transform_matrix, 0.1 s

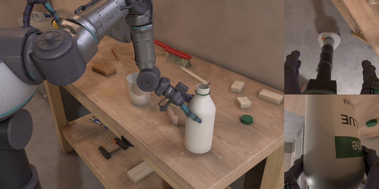R 221 -465 140, -5 -81 -58, 100 -5 -1, 69, tips 0 -38 96, 8 42 96, -8 42 96. L 275 -26 378, 0 0 -100, 0 -100 0, 83, tips 0 50 96, 8 -49 97, -8 -49 97. Camera -460 -430 600, 85 15 -51, 15 -99 -5
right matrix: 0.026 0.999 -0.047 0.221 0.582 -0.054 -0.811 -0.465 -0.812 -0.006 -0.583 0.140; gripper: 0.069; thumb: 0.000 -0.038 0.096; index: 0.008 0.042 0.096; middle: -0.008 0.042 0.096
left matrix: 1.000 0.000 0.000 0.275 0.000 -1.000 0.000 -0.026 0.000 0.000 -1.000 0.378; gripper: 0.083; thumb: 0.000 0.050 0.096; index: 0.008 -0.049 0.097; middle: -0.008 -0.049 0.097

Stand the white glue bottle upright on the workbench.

right matrix: 0.029 0.999 -0.043 0.220 0.579 -0.052 -0.814 -0.465 -0.815 -0.001 -0.580 0.128; gripper: 0.054; thumb: 0.000 0.007 0.081; index: 0.008 0.000 0.089; middle: -0.008 -0.001 0.089
left matrix: 1.000 0.000 0.001 0.275 0.000 -1.000 0.000 -0.025 0.001 0.000 -1.000 0.378
